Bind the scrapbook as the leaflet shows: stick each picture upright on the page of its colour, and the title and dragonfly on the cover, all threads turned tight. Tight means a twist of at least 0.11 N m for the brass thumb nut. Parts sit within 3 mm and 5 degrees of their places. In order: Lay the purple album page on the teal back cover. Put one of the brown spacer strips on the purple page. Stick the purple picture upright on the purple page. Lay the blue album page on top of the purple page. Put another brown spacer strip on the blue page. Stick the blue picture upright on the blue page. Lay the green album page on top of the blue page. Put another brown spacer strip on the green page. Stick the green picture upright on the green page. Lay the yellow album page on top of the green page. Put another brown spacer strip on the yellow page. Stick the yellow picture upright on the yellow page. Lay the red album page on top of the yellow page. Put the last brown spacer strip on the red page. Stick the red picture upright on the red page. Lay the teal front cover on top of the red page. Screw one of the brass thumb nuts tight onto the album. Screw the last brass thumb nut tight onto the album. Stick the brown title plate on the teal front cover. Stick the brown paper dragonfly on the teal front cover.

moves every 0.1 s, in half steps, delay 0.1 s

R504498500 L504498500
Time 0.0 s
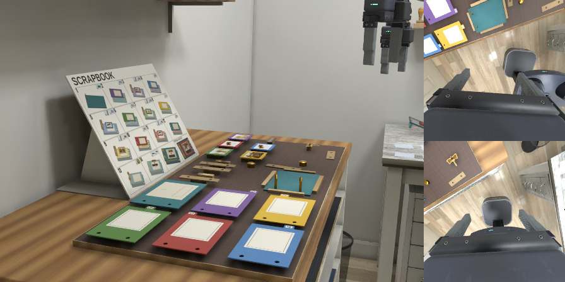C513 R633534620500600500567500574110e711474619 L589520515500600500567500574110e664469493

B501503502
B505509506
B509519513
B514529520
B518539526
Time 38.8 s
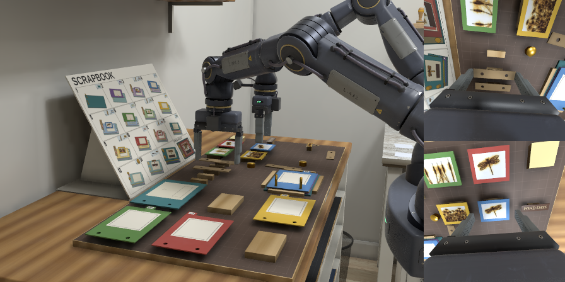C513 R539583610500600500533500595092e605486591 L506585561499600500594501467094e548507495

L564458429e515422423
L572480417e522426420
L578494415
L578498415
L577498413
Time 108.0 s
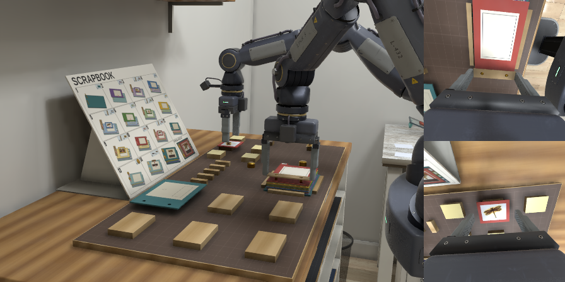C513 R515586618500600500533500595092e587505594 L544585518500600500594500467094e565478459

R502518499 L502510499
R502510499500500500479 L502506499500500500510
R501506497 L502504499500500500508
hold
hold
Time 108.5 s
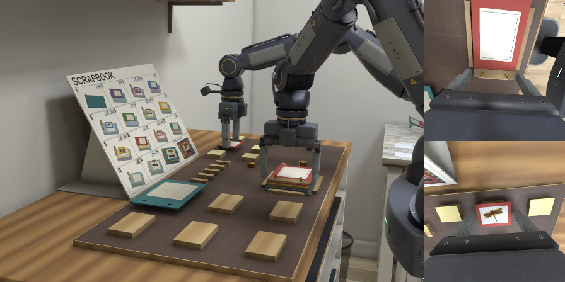C513 R515589618500600500533500595090e586506594 L544586518500600500594500467104e564479460

hold
hold
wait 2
R504480499500500500490 L499482498
R504462492 L492464494500500500507
R514448467 L466458482
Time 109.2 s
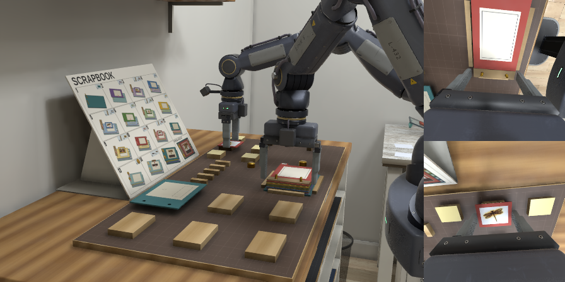C513 R516587618500600500533500595077e587504594 L544584518500600500594500467102e565478458

R526448442 L435466468
R534462418 L415480458
R541480405e538446476 L404490456
R545494399 L402498456
R545496399 L401500454
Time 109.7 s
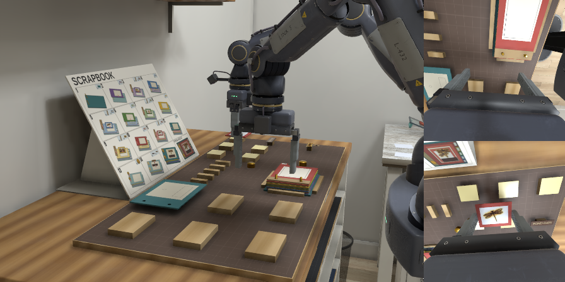C513 R523578600500600500533500595077e596490588 L525578510501600500594500467109e561480453

R545498399 L403500454
R546498401 L403498454
R545498399 L402498456
R544498402 L404500458
R544498402 L404500458
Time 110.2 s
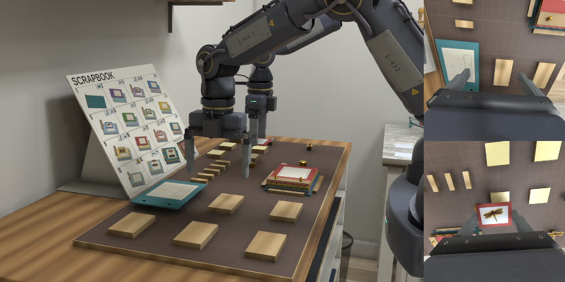C513 R534578575500600500533500595077e603481579 L499578498501600500594499467109e552488451

R545498399 L404500456
R545498399 L409504458
R544498402 L419510463
R544500404 L446520474
R542504409 L474528488
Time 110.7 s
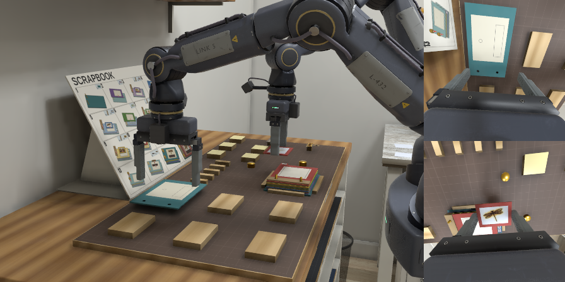C513 R545578549500600500533500595077e607476571 L476580488501600500594499467109e541500452

R533512431 L495520498
R518518462
R509514484 L503498501
hold
hold
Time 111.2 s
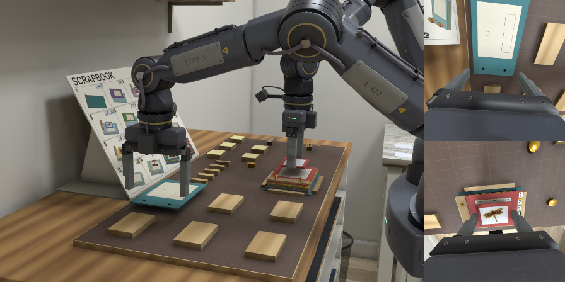C513 R551581536500600500533500595077e606476566 L474584487500600500594500467109e540502452

hold
hold
hold
R501500504 L503498503
hold
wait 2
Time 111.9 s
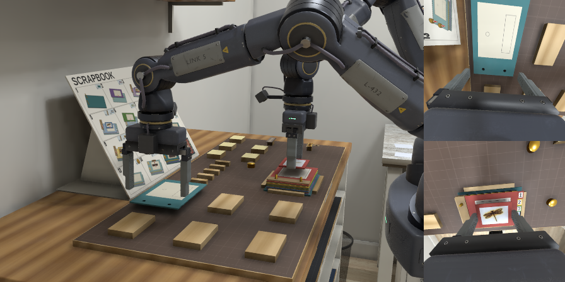C513 R550582537500600500533500595077e606476567 L474584487500600500594500467109e540501452

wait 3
R503508497
R503516497
R503522497
R502520499
R503514501
R503506501501500502510
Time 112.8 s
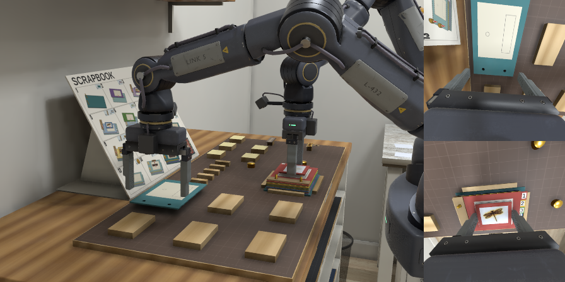C513 R551586536500600500533500595077e603477566 L474584487500600500594500467109e540501452

R503502501501500502508
hold
hold
hold
hold
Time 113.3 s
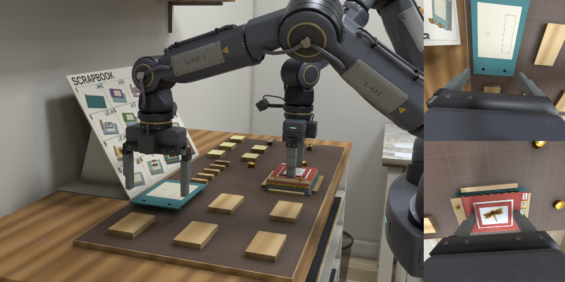C513 R551587536500600500533500595086e603477565 L474584487500600500594500467109e540501452

R502498499
R502488499
R502480499500500500471
R503482501 L503508501
R503490501 L503518501
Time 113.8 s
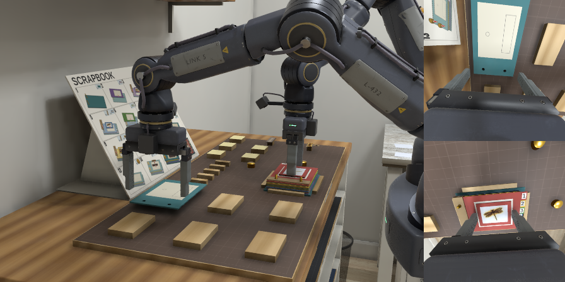C513 R551584536500600500533500595064e605476566 L474584487500600500594500467109e540502452

R502498499 L503524501
R502504499 L502522499
R502508499 L502518499
R503512501 L502512499500500500490
R503512501 L503504501
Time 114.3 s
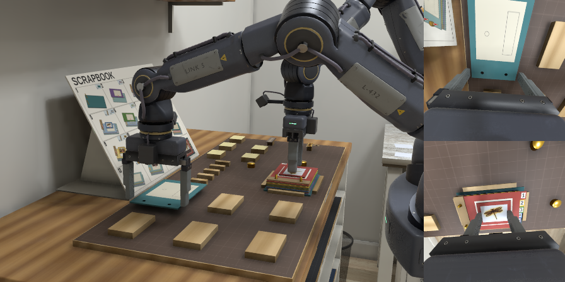C513 R551585536500600500533500595056e604476565 L474589488500600500594500467109e539504452

R503510501 L503502501
hold
hold
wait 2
R503486503 L502482499498500501490
R505470507500496500482 L507462502
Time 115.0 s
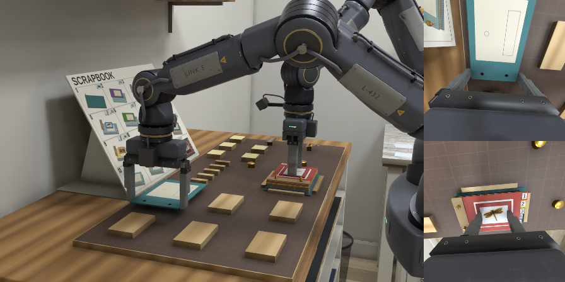C513 R551586536500600500533500595056e603477565 L474590488500600500594500467105e539504453

R506464517500476500500 L528444513501500502500
R510470528500454500500 L556442525
R513480538500440500500 L578458534
R515486541500434500500 L592478539
R517492547500430500500 L601492545
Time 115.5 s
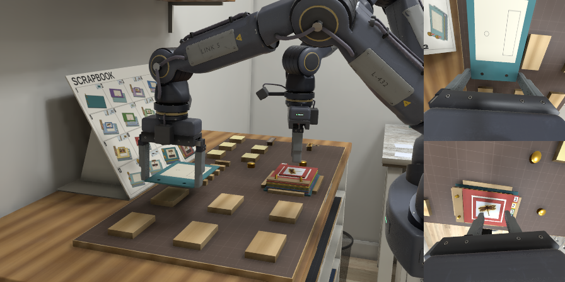C513 R552579543500600500499500600038e610475573 L486579493499600500594501467105e549491451

R518496551500430500500 L601496545
R518498551500432500500 L600498543
R517498549500432500500 L600498543
R517498547502432499500 L599498541
R517500547500432500500 L600498543
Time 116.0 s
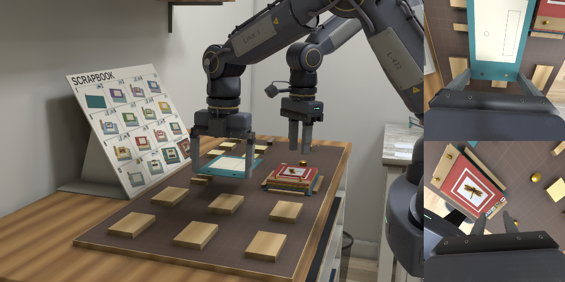C513 R556578555500600500442500581038e617475581 L511578504499600500594501467105e559482452

R517500547500432500500 L600498543
R515500548500432500500 L598500544
R515500548500430500500 L600500543
R517502547501432502500 L592502539
R515508541501436502500 L569510528
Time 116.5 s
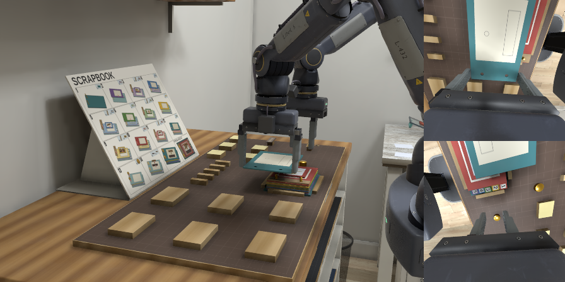C513 R560579568500600499405501532038e623476587 L537579515499600500594501467105e566477456

R512516534500444500500 L542518517
R507530519502466499500 L517514507
R505536507
R504526499500498500500
hold
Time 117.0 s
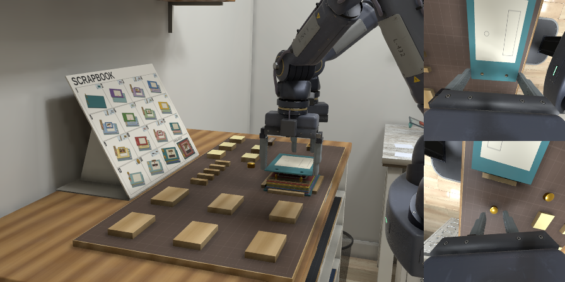C513 R562585574500600500400500500038e622478591 L545581519500600500594500467105e566477459

hold
hold
L502500499
hold
R499498498
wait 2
